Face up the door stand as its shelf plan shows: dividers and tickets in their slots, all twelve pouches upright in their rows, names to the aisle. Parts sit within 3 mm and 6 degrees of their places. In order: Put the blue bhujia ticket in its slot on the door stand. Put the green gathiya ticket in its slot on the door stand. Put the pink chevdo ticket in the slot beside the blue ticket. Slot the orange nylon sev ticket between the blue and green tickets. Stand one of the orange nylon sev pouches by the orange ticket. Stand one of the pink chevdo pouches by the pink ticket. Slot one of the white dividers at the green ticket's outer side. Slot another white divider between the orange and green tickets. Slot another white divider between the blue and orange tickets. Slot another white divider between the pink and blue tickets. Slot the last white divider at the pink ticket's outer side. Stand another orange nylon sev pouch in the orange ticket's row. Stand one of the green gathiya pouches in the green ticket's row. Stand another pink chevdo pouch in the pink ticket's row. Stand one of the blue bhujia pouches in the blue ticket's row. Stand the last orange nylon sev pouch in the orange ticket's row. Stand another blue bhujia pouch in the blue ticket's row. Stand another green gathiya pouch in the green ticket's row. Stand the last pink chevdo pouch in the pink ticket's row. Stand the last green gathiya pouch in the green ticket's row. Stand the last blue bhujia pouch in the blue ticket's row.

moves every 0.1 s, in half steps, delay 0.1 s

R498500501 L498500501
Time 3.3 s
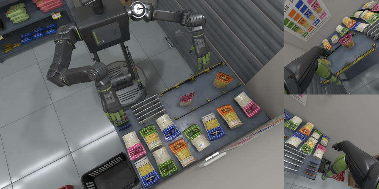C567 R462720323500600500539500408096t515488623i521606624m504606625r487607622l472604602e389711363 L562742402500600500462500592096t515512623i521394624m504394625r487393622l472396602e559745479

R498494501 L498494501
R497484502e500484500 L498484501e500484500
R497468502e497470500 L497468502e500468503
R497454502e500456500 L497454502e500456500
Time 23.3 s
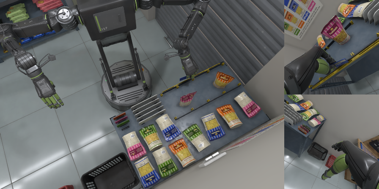C567 R380732346500600500549500413096t515488623i521606624m504606625r487607622l472604602e315700419 L557774394516599501457506590000t514462624i523450626m506447625r490458561l479460555e573708482

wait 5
L500500500
L499500498
hold
hold
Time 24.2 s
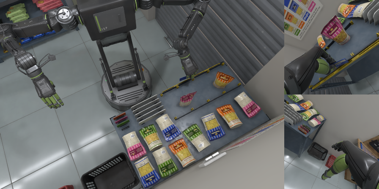C567 R380732346500600500549500413096t515488623i521606624m504606625r487607622l472604602e315700419 L556774393516599501457506590000t514462624i523450626m506447625r490458561l479460555e573708482

L500500500
hold
L500500500500498500500
L498502501497484500500t502494498i500497500m500502499
L498504501496472501500
L498516501496478501500
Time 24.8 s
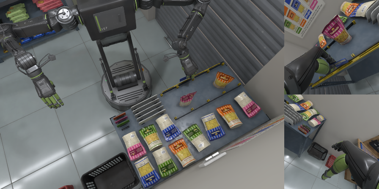C567 R380732346500600500549500413096t515488623i521606624m504606625r487607622l472604602e315700419 L556775393516599501450507586000t515462624i523449626m506447625r490458561l479460555e573708480

L500524500
L501524502
L501516502
L500512500
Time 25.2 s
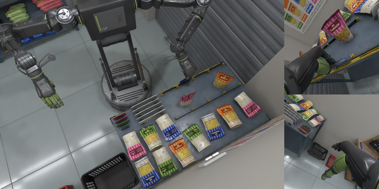C567 R380732346500600500549500413096t515488623i521606624m504606625r487607622l472604602e315700419 L556779393516599501445508583000t515462624i523449626m506447625r490458561l479460555e573710477

L500510497e501496494
L502510499
L501510502
L500508503
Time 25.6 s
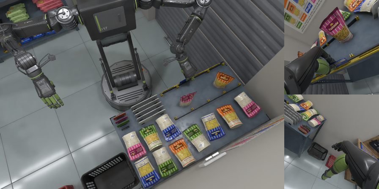C567 R380732346500600500549500413096t515488623i521606624m504606625r487607622l472604602e315700419 L557781393516599501445508583000t515462624i523449626m506447625r490458561l479460555e573710476

hold
hold
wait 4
L500484500
L498472501
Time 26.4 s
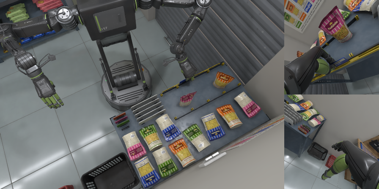C567 R380732346500600500549500413096t515488623i521606624m504606625r487607622l472604602e315700419 L556782393516599501445508583000t515462624i523449626m506447625r490458561l479460555e573711476

L500474503504502495500
L500482503506502488500
L498488501507502485500
L498490501506502488500
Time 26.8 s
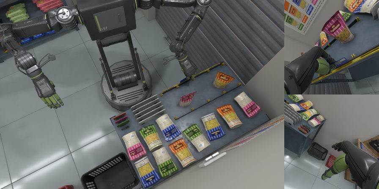C567 R380732346500600500549500413096t515488623i521606624m504606625r487607622l472604602e315700419 L557777393520598503446509584000t515462624i523449626m506447625r490458561l479460555e573709476

L498494501504502492500
hold
hold
hold
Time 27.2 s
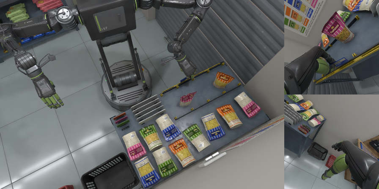C567 R380732346500600500549500413096t515488623i521606624m504606625r487607622l472604602e315700419 L557775393526596506447510585000t515461624i523449626m506447625r490458561l479460555e573710473

hold
hold
Lt501496499i501499499
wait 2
L501504504493502505500
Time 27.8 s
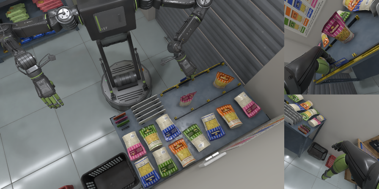C567 R380732346500600500549500413096t515488623i521606624m504606625r487607622l472604602e315700419 L557775393526596506447509585000t515462624i524449626m506447625r490458561l479460555e573710473

L500506507489502508500
L500514507492502506500
L500522503
L500524500
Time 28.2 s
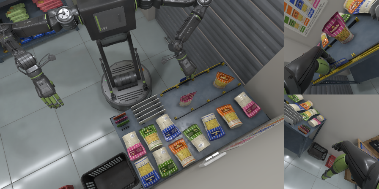C567 R380732346500600500549500413096t515488623i521606624m504606625r487607622l472604602e315700419 L556777394523597500448512585000t515462624i524449626m506447625r490458561l479460555e573710477

L499518498
L500512500
L502510499
L502510499
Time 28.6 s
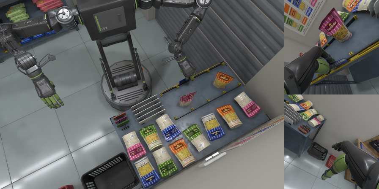C567 R380732346500600500549500413096t515488623i521606624m504606625r487607622l472604602e315700419 L556781394522597500448512585000t515462624i524449626m506447625r490458561l479460555e573711476

L500510500
hold
hold
hold
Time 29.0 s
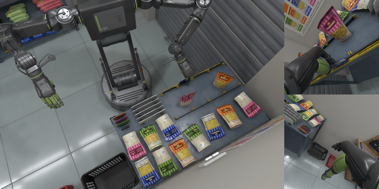C567 R380732346500600500549500413096t515488623i521606624m504606625r487607622l472604602e315700419 L556783394523597500448512585000t515462624i524449626m506447625r490458561l479460555e573712476

hold
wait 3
L497502500498500501500
L493506497498500504500
L494508499496500508500
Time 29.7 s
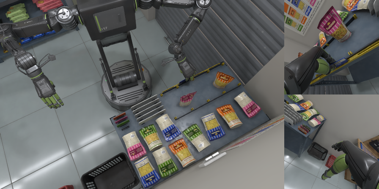C567 R380732346500600500549500413096t515488623i521606624m504606625r487607622l472604602e315700419 L556783393522597500448512585000t515462624i524449626m506447625r490458561l479460555e573712476

L501510502494500512500
L506514505493500515500
L506514505493500515500
L504510502494500509500
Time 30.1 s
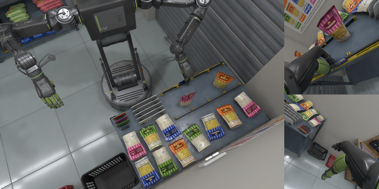C567 R380732346500600500549500413096t515488623i521606624m504606625r487607622l472604602e315700419 L556785393514599496447511584000t515462624i524449626m506447625r490458561l479460555e573712478

hold
hold
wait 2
Lt500497500m500501500
Lt499500500i500499500m500501500
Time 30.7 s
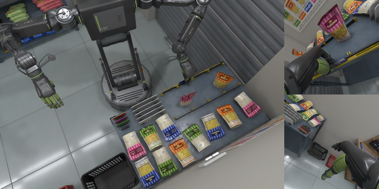C567 R380732346500600500549500413096t515488623i521606624m504606625r487607622l472604602e315700419 L556786393510599493447511584000t515462624i524450626m506447624r490458561l479460555e573712480

Lt500502500i500497501m500498500
Lt500504499i501494501m500495500
Lt501506499i500488501m500492500r500500501l500500501
Li500490499r500501503l500500502
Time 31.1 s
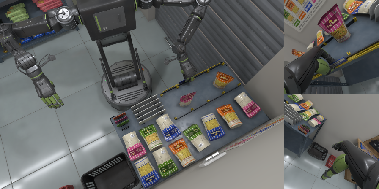C567 R380732346500600500549500413096t515488623i521606624m504606625r487607622l472604602e315700419 L556786393510599493447511584003t515465624i523449626m506445624r490458561l479460555e573712480

Lt500501500i501486499m500497501
Li501495499r500501503l500500502
L500488500i501500500
L498470501t500499500i500503500r500500502l500500502
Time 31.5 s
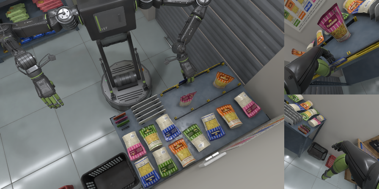C567 R380732346500600500549500413096t515488623i521606624m504606625r487607622l472604602e315700419 L556786394510599494446511584016t515468624i524436625m506439625r490460564l479460557e573712480

L493460497
L486462490l500501501
L470466477i500501500e502494472
L446472462501502502500e500500444
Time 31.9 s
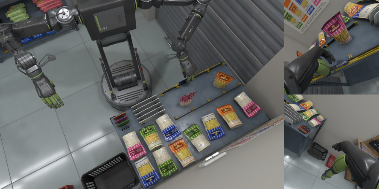C567 R380732346500600500549500413096t515488623i521606624m504606625r487607622l472604602e315700419 L555779393510599493446511584014t515468624i524439625m506440625r490460566l479460559e573710481

L426474447502504503500e492506415
L411476435e486510395
L402478429501502502500e475506381
L398482427501504502500
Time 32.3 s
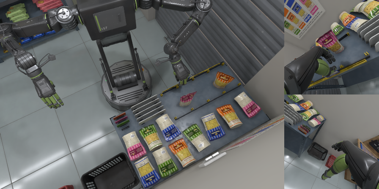C567 R380732346500600500549500413096t515488623i521606624m504606625r487607622l472604602e315700419 L540773382509599494448510585013t515468624i524439625m506440625r490460566l478461559e572711464

L400482426501504502500
L398484427502504503500
L395486427501504504500e433500393
L397488426
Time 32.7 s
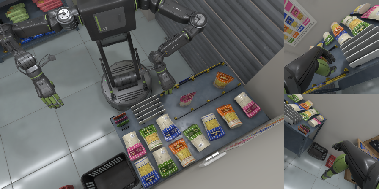C567 R380732346500600500549500413096t515488623i521606624m504606625r487607622l472604602e315701419 L518769365507600496450507586013t515468624i524439625m506440625r490460566l478461559e562713438

L398492427500504503500
L396496428
L396496428500504503500e407502426
L398500427500504503500e400498433
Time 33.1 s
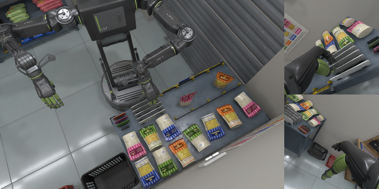C567 R380732346500600500549500413096t515488623i521606624m504606625r487607622l472604602e315700419 L495767349505600496452506587013t515468624i524439625m506440625r490460566l478461559e544714418

L401506428500504503500e394504442
L399514429500504503500e389510453
L409526436500504503500e389518463
L427540448500502503500e401522477
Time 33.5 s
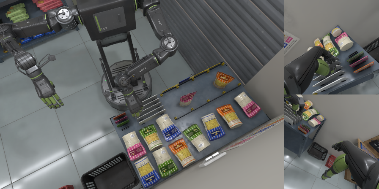C567 R380732346500600500549500413096t515488623i521606624m504606625r487607622l472604602e315700419 L472769333503600497454504589013t515468624i524439625m506440625r490460566l478461559e520715405

L453548464e427524490
L480552485e460526499
L498550497
L503544500
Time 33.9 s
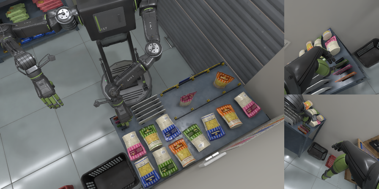C567 R380732346500600500549500413096t515488623i521606624m504606625r487607622l472604602e315700419 L460778325502600498455502589013t515468624i524439625m506440625r490460566l478461559e504719401

L503530500
L502514503500502500500
L504502502
hold
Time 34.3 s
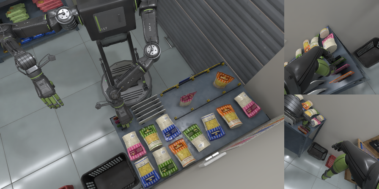C567 R380732346500600500549500413096t515488623i521606624m504606625r487607622l472604602e315700419 L460785324501600498456503590013t515467624i524439625m506440625r490460566l478461559e503723402

hold
hold
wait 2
L502498503
hold
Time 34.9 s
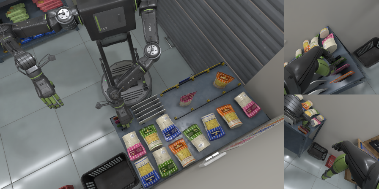C567 R380732346500600500549500413096t515488623i521606624m504606625r487607622l472604602e315700419 L461785324501600498456503590013t515467624i524439625m506440625r490460566l478461559e503723402

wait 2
Lt500496500i500505500m500505500
hold
Li500505500m500505500
Lt500497500i500505500m500505500
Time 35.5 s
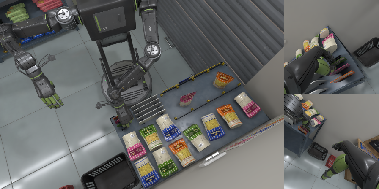C567 R380732346500600500549500413096t515488623i521606624m504606625r487607622l472604602e315700419 L461785325502600498456503590006t515465624i524443626m506443626r490460566l478461559e503723402

Lt500497501i500505500m500505500
Lt500497501
L502490503t500499499i499502499m500501499
L502472503t500496498i499502499m500502499r500500498l501500499
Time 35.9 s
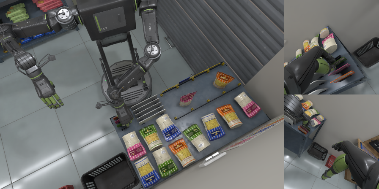C567 R380732346500600500549500413096t515488623i521606624m504606625r487607622l472604602e315700419 L461785324502600498456503590000t515463625i524448626m506448626r490460566l478461559e503723402

L501456502r500500497l501500498
L500448503t500494498i499503499m500503499l500500497
L507452507r500500497
L522464514
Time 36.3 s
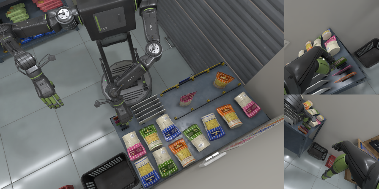C567 R380732346500600500549500413096t515488623i521606624m504606625r487607622l472604602e315700419 L461777325501600497456503590000t515462624i524448625m506448626r491460563l479461557e505719402

L541474527t501495499r499499498l500499499e553484507
L563478541500500497500e576482515
L581482553e594484527
L592482562e601488537
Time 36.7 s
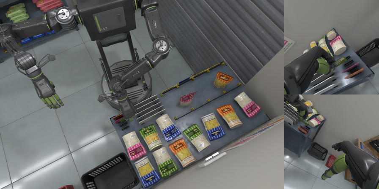C567 R380732346500600500549500413096t515488623i521606624m504606625r487607622l472604602e315700419 L469770330503600497456504590000t515462624i524448625m507449626r490459561l478460555e516715403

L600482567502500499500e604484547
L604484569502500496500
L605486570502500496500
L605486570502500496500
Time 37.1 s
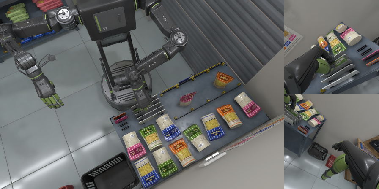C567 R380732346500600500549500413096t515488623i521606624m504606625r487607622l472604602e315700419 L490767343504600497456504590000t515462624i524448625m507448626r490459561l478460555e539712413

L602488570e586482581
L605490570503502498500
L602490570503502498500
L602490570502500496500
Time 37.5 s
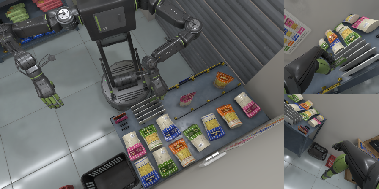C567 R380732346500600500549500413096t515488623i521606624m504606625r487607622l472604602e315700419 L512764358506600498457504590000t515462624i524448625m507449626r490459561l478460555e558710431

L602492570
L601492568500500497500e545482610
L604494569502500496500
L601494568
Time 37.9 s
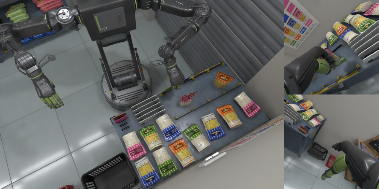C567 R380732346500600500549500413096t515488623i521606624m504606625r487607622l472604602e315700419 L535762373509600499457505590000t515462624i524448625m507449626r490459561l478460555e570707455

L604494569500500497500
L602496570500502497500
L602498570502500496500
L601500568
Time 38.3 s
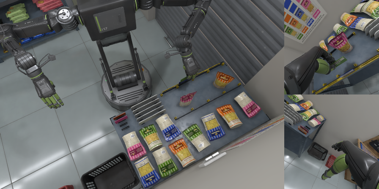C567 R380732346500600500549500413096t515488623i521606624m504606625r487607622l472604602e315701419 L557761388511599499458505590000t515462624i524448625m507448626r490459561l478460555e573705481

L603502567500500497500
L603504567500502497500
L601506568500500497500
L602510570500500497500
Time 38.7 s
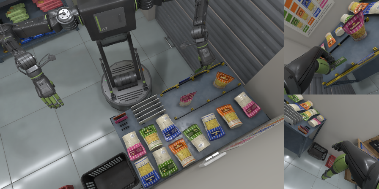C567 R380732346500600500549500413096t515488623i521606624m504606625r487607622l472604602e315701419 L580761402513599500458505591000t515462624i524448625m507449626r490459561l478460555e570704500

L597516566500500497500
L590524559500500497500
L571532546500500497500
L543542531500500497500
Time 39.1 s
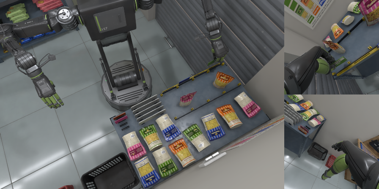C567 R380732346500600500549500413096t515488623i521606624m504606625r487607622l472604602e315701419 L601764416515599500458506590000t515462624i524448625m507448626r490459561l478460555e567702511

L521544517
L509540506
L501528502
L497514500
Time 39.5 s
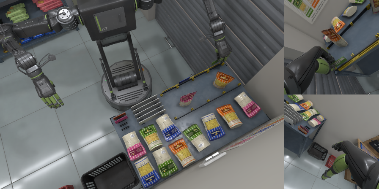C567 R380732346500600500549500413096t515488623i521606624m504606625r487607622l472604602e315701419 L607773421516599501458506590000t515462624i524448625m507449626r490459561l478460555e567702510

hold
hold
hold
hold
hold
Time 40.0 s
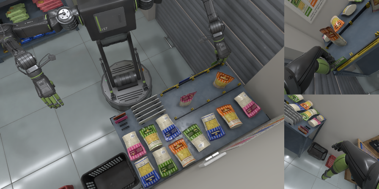C567 R380732346500600500549500413096t515488623i521606624m504606625r487607622l472604602e315701419 L607775420516599501458506590000t515462624i524448625m507449626r490459561l478460555e567702510

hold
hold
hold
L499500498
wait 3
L500518497503498500500
L502534496
L500530497503498500500
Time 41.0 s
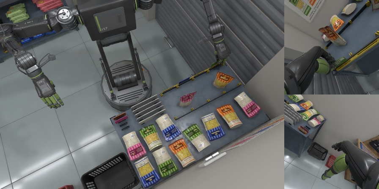C567 R380732346500600500549500413096t515488623i521606624m504606625r487607622l472604602e315701419 L607777420516599502457505590000t515462624i524448625m507448626r490459561l478460555e568702509

L500518497
L500512497
L500510500
L500510500
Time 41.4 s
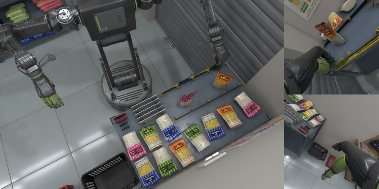C567 R380732346500600500549500413096t515488623i521606624m504606625r487607622l472604602e315701419 L607781419515599503456504590000t515462624i524448625m507448626r490459561l478460555e569703506

L500510500
hold
hold
hold
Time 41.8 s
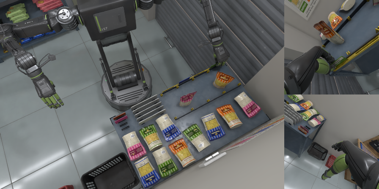C567 R380732346500600500549500413096t515488623i521606624m504606625r487607622l472604602e315701419 L607783419515599503456504590000t515462624i523448625m507448626r490459561l478460555e569703505

hold
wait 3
L500486500
L500470500
L498472501501500494500
